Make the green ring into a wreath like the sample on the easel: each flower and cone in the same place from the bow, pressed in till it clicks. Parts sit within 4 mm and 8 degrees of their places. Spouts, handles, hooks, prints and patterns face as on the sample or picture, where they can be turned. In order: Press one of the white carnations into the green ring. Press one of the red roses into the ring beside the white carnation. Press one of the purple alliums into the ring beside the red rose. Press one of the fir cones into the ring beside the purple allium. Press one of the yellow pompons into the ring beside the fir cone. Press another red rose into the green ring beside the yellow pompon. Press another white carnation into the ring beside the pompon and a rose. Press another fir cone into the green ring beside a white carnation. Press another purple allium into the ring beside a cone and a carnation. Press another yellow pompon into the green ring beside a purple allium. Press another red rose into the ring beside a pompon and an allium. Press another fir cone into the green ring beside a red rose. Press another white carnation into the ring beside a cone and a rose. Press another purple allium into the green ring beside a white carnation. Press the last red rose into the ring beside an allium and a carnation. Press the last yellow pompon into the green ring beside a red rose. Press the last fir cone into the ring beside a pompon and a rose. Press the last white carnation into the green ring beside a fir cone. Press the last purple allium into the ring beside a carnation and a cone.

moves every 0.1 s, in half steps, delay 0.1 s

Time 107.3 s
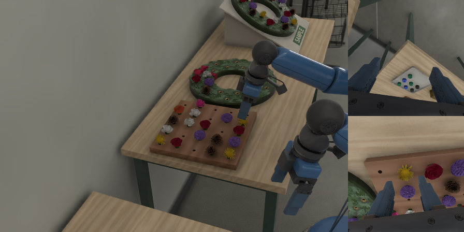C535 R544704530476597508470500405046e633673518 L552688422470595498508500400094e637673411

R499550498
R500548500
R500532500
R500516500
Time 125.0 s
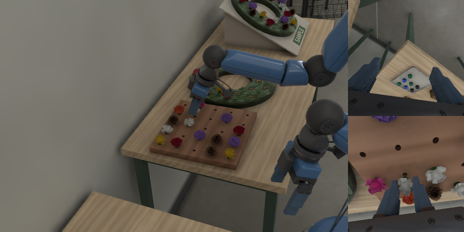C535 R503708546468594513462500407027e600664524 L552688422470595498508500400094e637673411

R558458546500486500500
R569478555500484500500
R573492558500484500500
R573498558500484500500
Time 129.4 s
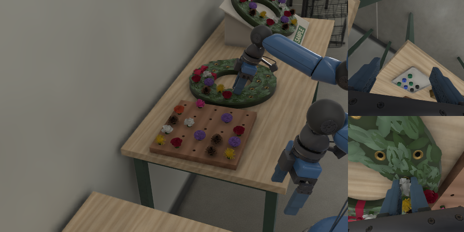C535 R545713578466594503494501400020e626672528 L552688422470595498508500400094e637673411

hold
hold
hold
R502494499500500500513
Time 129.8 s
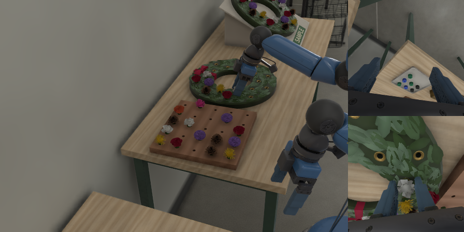C535 R544714579466594502494500400033e626672528 L552688422470595498508500400094e637673411

R499474498
R492450495
R467444478500504500500
R441450460500508500500
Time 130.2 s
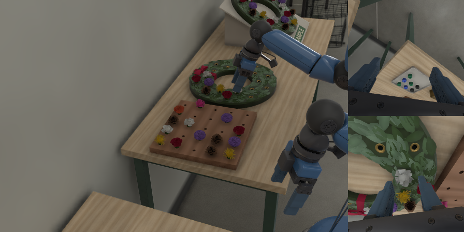C535 R543707578466594503493500400046e625672528 L552688422470595498508500400094e637673411

R423468447500508500500
R415488443500510500500
R415498443498510501500
R415498443498510501500
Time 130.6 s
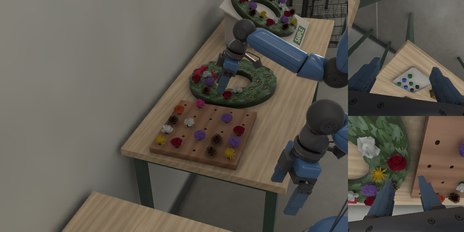C535 R526701566466594505486501401046e616669529 L552688422470595498508500400094e637673411

R415498443500510500500
R414498441500510500500
R414498441498510501500
R417500442498510501500
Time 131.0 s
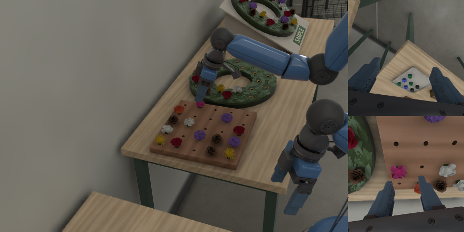C535 R507701553467594507478500402046e603665528 L552688422470595498508500400094e637673411

R415500443500510500500
R419500445501508502500
R435508454501506502500
R455514467500506500500
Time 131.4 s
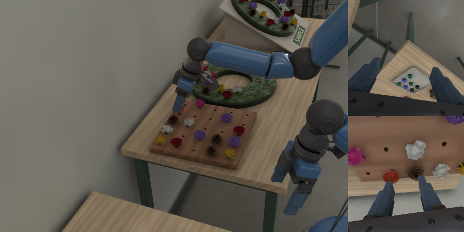C535 R489701541467594510472500404046e588657525 L552688422470595498508500400094e637673411

R479510485
R493502497
hold
hold
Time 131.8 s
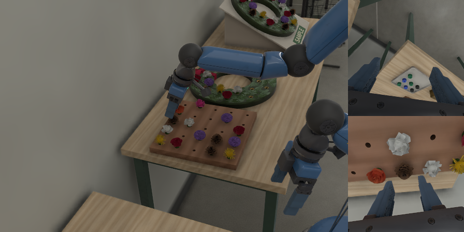C535 R484703538468594511470500405046e583653523 L552688422470595498508500400094e637673411

hold
hold
R500526500
R500548500
R500546500
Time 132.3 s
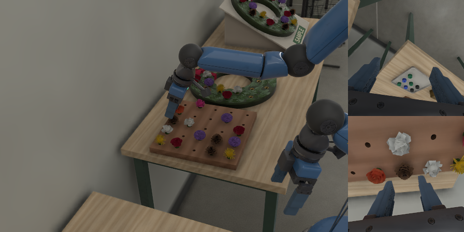C535 R484705538468594511470500405046e583654523 L552688422470595498508500400094e637673411

R500532500
R502516499
hold
R500498500
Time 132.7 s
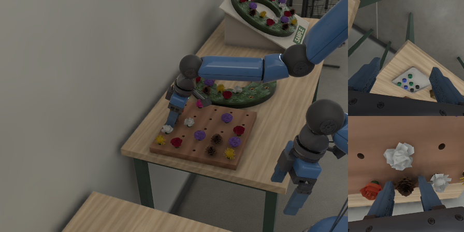C535 R484713538468594511470500405046e583654523 L552688422470595498508500400094e637673411

R500500500498500501479
hold
R501500502500500500500
R500498500
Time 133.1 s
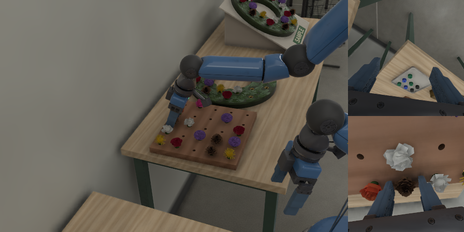C535 R484713538467594510470500405046e583654523 L552688422470595498508500400094e637673411

hold
hold
R500496500
R500474500
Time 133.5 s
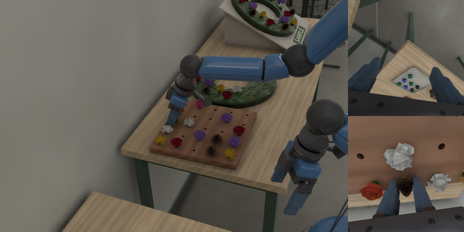C535 R484713538467594510470500405027e583654523 L552688422470595498508500400094e637673411

R504450502
R528438513
R554438525500502500500
R574456533500504500500
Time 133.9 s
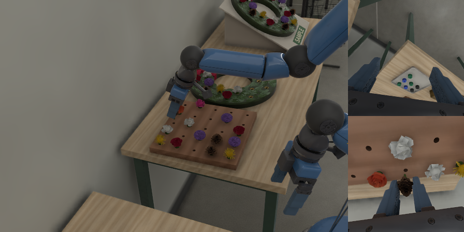C535 R487704539467594510470500405027e585655524 L551688422470595498508500400094e637673411

R587478542500504500500
R592494543500504500500
R592500543
R593502544501504497500
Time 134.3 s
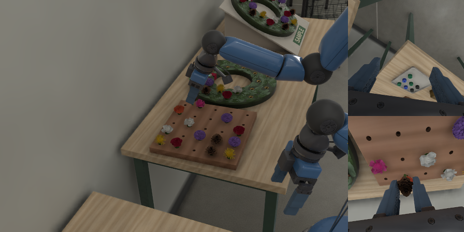C535 R504698547467594511467499406027e599664525 L552688422470595498508500400094e637673411

R593502544501504497500
R592502543500504500500
R592502543500504500500
R592502543502504499500
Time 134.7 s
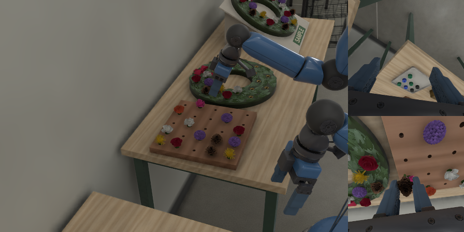C535 R524698557467594512465500406027e615670525 L552688422470595498508500400094e637673411

R592502543501504497500
R592502543499504498500
R587504542500504500500
R571514533
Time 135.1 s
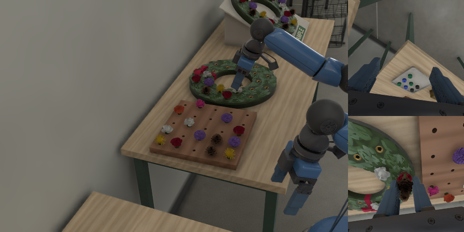C535 R545698566468594512462499407027e628673523 L552688422470595498508500400094e637673411

R547520522502502499500
R524514511
hold
hold
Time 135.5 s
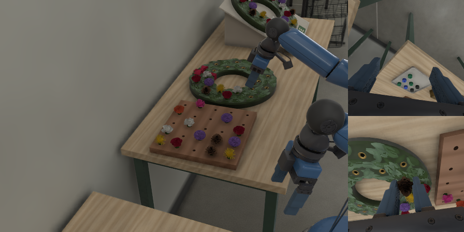C535 R556701571468594514461500408027e636673519 L552688422470595498508500400094e637673411

R500500500
R500504500
R500522500
R499542498500500500490
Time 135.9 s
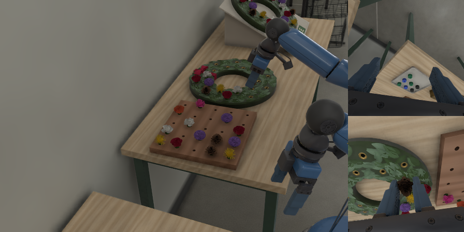C535 R556702571468594514461500408027e636673519 L552688422470595498508500400094e637673411

R499544498500500500490
R500536500500500500490
R501524502500500500490
R501514502500500500490
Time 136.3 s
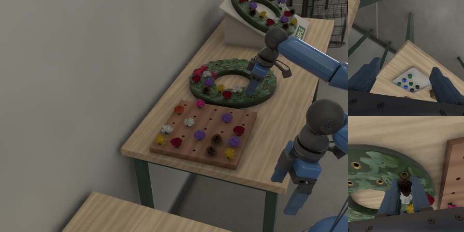C535 R556710571469594514461500408023e638673518 L552688422470595498508500400094e637673411

R500508500
R500506500
R500506500500500500491
R500508500
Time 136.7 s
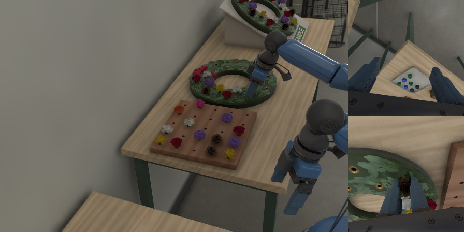C535 R556713571469594514461500408020e638673518 L552688422470595498508500400094e637673411

R500514500
R500520500
R500524500
R500530500
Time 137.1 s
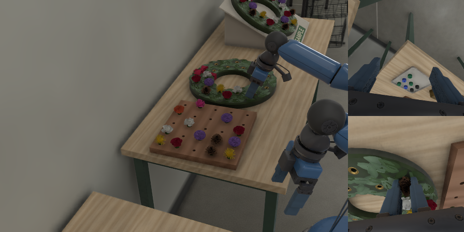C535 R556713571468594514461500408020e638673518 L552688422470595498508500400094e637673411

hold
R500528500
R500514500
R500498500
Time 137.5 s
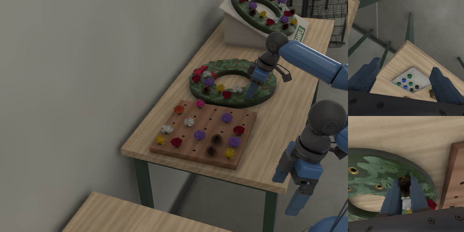C535 R556713571467593514461500408020e638673518 L552688422470595498508500400094e637673411

R500496500499500498500
R500494500
hold
hold
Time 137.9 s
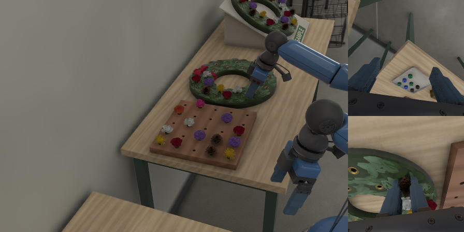C535 R556713571468594513461500408020e638673518 L551688422470595498508500400094e637673411

R500500500
R500506500500500500513
R500508500
hold
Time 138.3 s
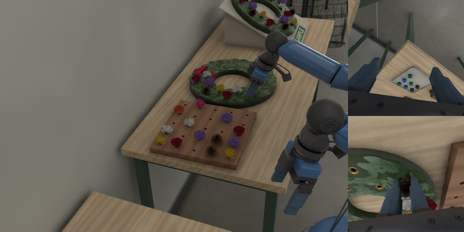C535 R556713571468594514461500408020e638673518 L552688422470595498508500400094e637673411

hold
hold
hold
R502496499500500500513
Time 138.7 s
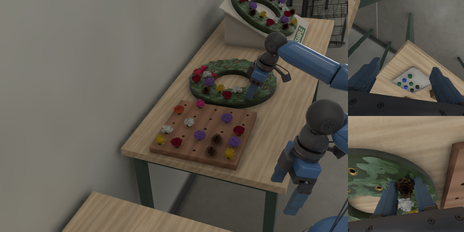C535 R556714571468594514461500408033e638673518 L552688422470595498508500400094e637673411

R501476497
R497454495
R481446474
R464448452500498500500
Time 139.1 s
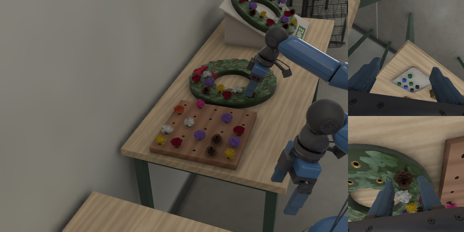C535 R555707570468594514461500408046e638673518 L552688422470595498508500400094e637673411

R453464435500496500500
R448484427500496500500
R443494423500496500500
R444498424498496501500
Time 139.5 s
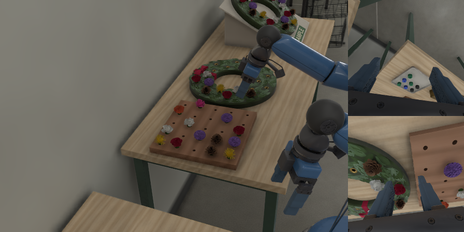C535 R545701556468594513463501407046e634673519 L552688422470595498508500400094e637673411

R446502423498494501500
R448504427
R459510441500496500500
R470514457
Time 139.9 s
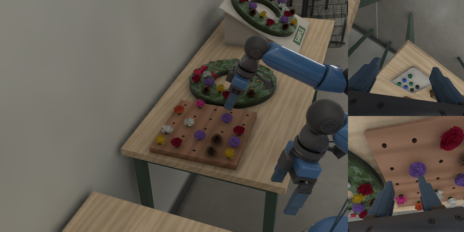C535 R533702539468594512466500406046e627673519 L552688422470595498508500400094e637673411

R483510478
hold
hold
hold
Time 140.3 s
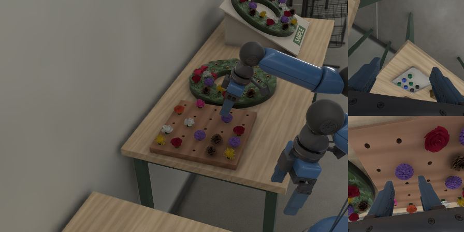C535 R530703535468594512466500406046e624672519 L552688422470595498508500400094e637673411

hold
hold
R500526500
R501548502
R501546502
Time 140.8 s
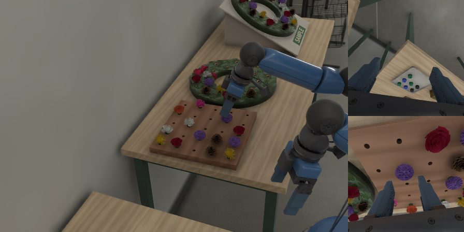C535 R530706535467594512467500406046e625672519 L552688422470595498508500400094e637673411

R500532500
R500516500
hold
hold
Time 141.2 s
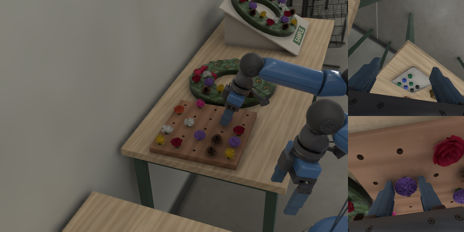C535 R530713535467594512467500406046e627672519 L552688422470595498508500400094e637673411

R502500499500500500479
hold
hold
hold
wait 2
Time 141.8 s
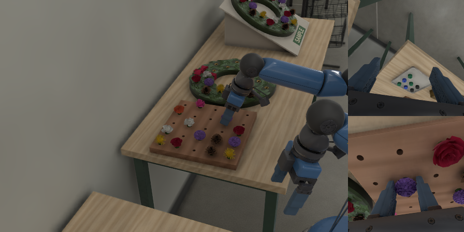C535 R530713535467594512467500406036e627673519 L552688422470595498508500400094e637673411

R500494500
R500474500
R503450505
R515436526
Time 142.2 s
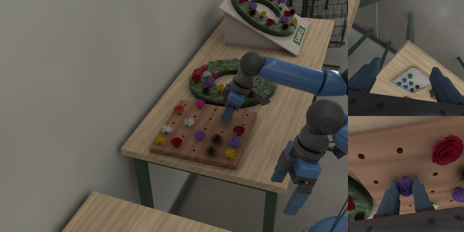C535 R530711535468594512467500406027e627672519 L552688422470595498508500400094e637673411

R528438551
R540458569
R549480583
R552494588
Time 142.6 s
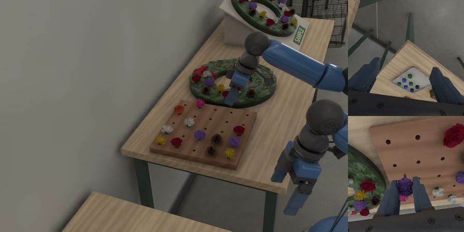C535 R536699545467594512467500406027e627672520 L552688422470595498508500400094e637673411

R552498588500502500500
R551500586
R553500585
R553502585502502499500
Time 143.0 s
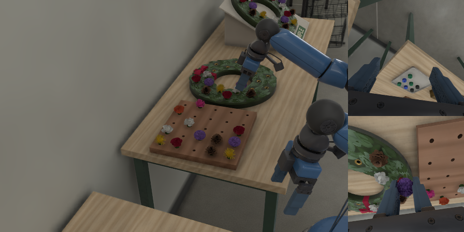C535 R547698564467594511466499406027e631673522 L552688422470595498508500400094e637673411

R550506584
R539514568
R528518546
R512512523
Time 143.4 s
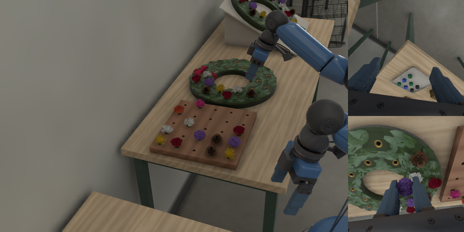C535 R558700582467594512466500406027e632673524 L552688422470595498508500400094e637673411

R504504507
hold
hold
R500522500
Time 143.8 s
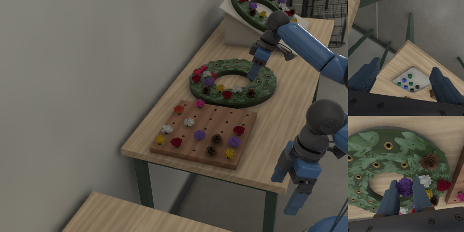C535 R559701585468594512465500406027e632673524 L552688422470595498508500400094e637673411

R500544500500500500490
R500546500499500498490
R500536500500500500490
R499524498
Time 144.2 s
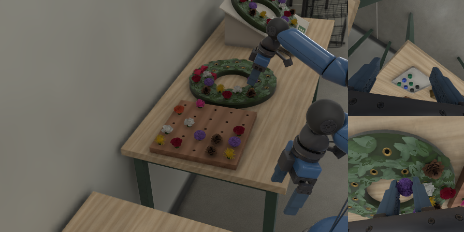C535 R559708585468594512465500406027e633673523 L552688422470595498508500400094e637673411

R500516500
R500508500500500500490
R500506500
R500506500
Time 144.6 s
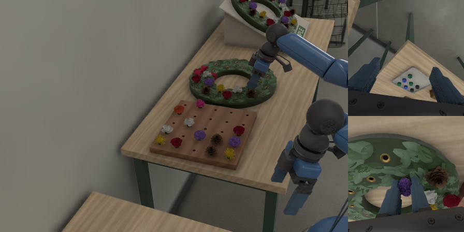C535 R559713585468594512465500406021e634673522 L552688422470595498508500400094e637673411

R500508500
R500514500499500498490
R500520500
R500524500
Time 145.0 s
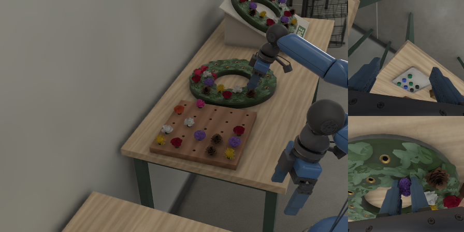C535 R559713585467594512465500406021e634673522 L552688422470595498508500400094e637673411

R500530500
R500532500
R500530500
R500514500
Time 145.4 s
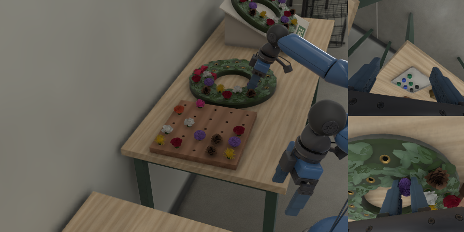C535 R559713585467593513465500406020e634673522 L552688422470595498508500400094e637673411

R500500500
R500496500
hold
hold
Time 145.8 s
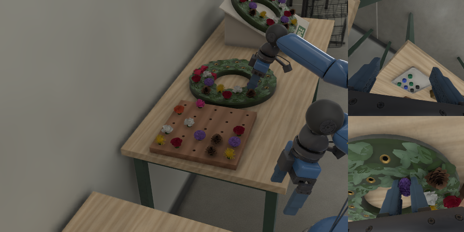C535 R559713585468594512465500406020e634673522 L551688422470595498508500400094e637673411

hold
R500502500
R500506500498500501513
hold
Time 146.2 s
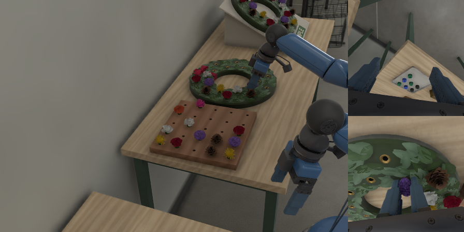C535 R559713585468594512465500406020e634673522 L552688422470595498508500400094e637673411

R500508500
R500508500500500500500
hold
hold
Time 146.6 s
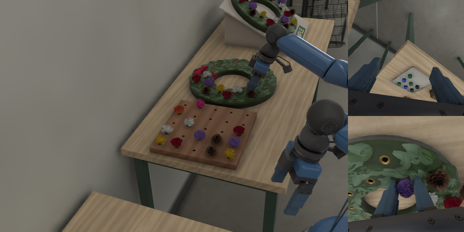C535 R559714585468594512465500406033e634673522 L552688422470595498508500400094e637673411

R500496500500500500513
R499474498
R496448491
R487442461
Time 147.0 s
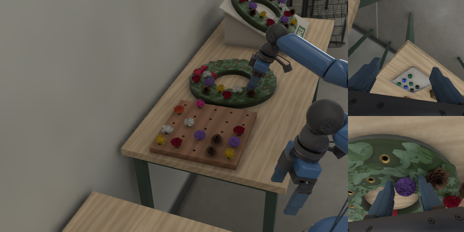C535 R559711585468594512465500406046e633673522 L552688422470595498508500400094e637673411

R477450427499498498500
R470470405498498497500
R466488400498498497500
R466498396498498497500
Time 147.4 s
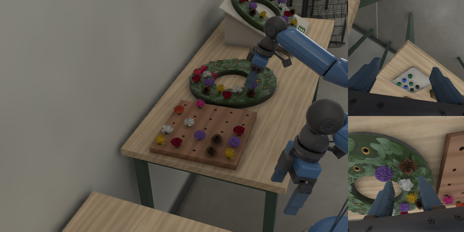C535 R555701571469594512466500406046e634673521 L552688422470595498508500400094e637673411

R466500396498496497500
R466500396
R465500399497498499500
R465500399496498498500
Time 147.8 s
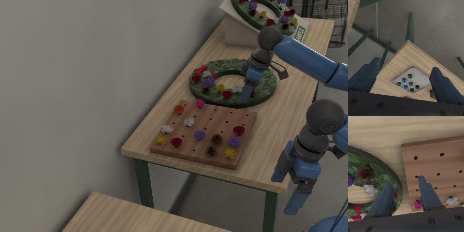C535 R547701548471595511468501405046e635673518 L552688422470595498508500400094e637673411

R464500397498496497500
R466502396498496497500
R466500396
R465500399498498497500
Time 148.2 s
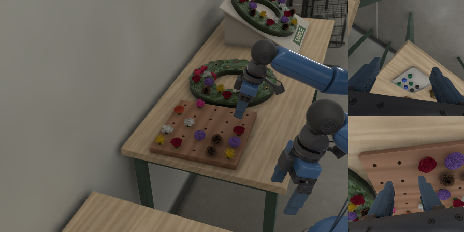C535 R539701525473596509470501405046e630673517 L552688422470595498508500400094e637673411

R464500397498496497500
R464500397498496497500
R466502400
R474510419499498498500
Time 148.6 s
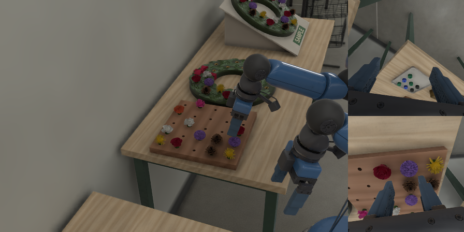C535 R532701503475597508471501404046e620671513 L552688422470595498508500400094e637673411

R482516443497498499500
R491510472497498499500
R497502492
hold
